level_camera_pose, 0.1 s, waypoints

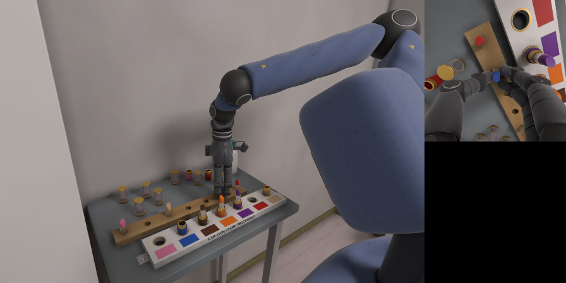R 35 424 658, 0 100 0, 12 0 -99, 9, tips 0 -16 177, 15 16 179, -15 15 178. Base. Camera 469, 1 37 93, 100 -2 0
R509606415500600500512500401009t500500500i500500500m500500500 B500500500

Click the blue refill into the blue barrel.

R509606414500600500512500401006t500500499i500499499m500494500 B499500500
